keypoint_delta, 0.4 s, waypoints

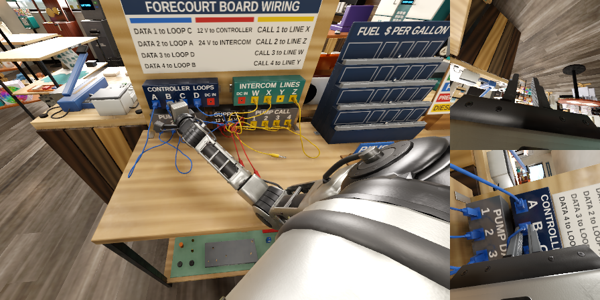R -201 298 555, -55 0 84, 0 -100 0, 13. L -513 229 17, -41 76 49, -77 0 -64, 27. Base. Head -40 43. Camera 472, 0 68 73, 100 0 0

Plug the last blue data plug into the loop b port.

R494499503500492500500504500 L499501500500499499500499499 B500500500 E500500
